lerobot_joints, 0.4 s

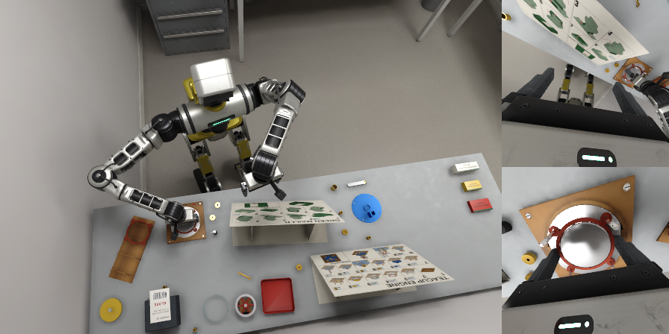R joints 94 71 -104 118 86 -80 63, 374 -301 28, 0 0 -100, -27 -96 0, 102. L joints 142 1 -123 57 -32 99 -135, 450 18 363, 0 0 -100, 0 -100 0, 110. Torso joints 349. Base. Camera 708 -150 1329, -33 16 -93, 40 92 2
{"right_j1.pos": 94.0, "right_j2.pos": 70.6, "right_j3.pos": -104.0, "right_j4.pos": 118.0, "right_j5.pos": 86.1, "right_j6.pos": -80.2, "right_j7.pos": 63.1, "right_grip.pos": 93, "left_j1.pos": 142.0, "left_j2.pos": 0.6, "left_j3.pos": -123.3, "left_j4.pos": 56.9, "left_j5.pos": -31.7, "left_j6.pos": 98.8, "left_j7.pos": -135.4, "left_grip.pos": 100, "t1.pos": 349.1, "forward.pos": 0.0, "left.pos": 0.0, "turn_left.pos": 0.0}

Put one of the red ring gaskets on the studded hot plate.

{"right_j1.pos": 93.9, "right_j2.pos": 70.8, "right_j3.pos": -103.9, "right_j4.pos": 117.8, "right_j5.pos": 86.5, "right_j6.pos": -79.9, "right_j7.pos": 62.6, "right_grip.pos": 100, "left_j1.pos": 142.0, "left_j2.pos": 0.6, "left_j3.pos": -123.3, "left_j4.pos": 56.9, "left_j5.pos": -31.7, "left_j6.pos": 98.8, "left_j7.pos": -135.4, "left_grip.pos": 100, "t1.pos": 349.1, "forward.pos": 0.0, "left.pos": 0.0, "turn_left.pos": 0.0}
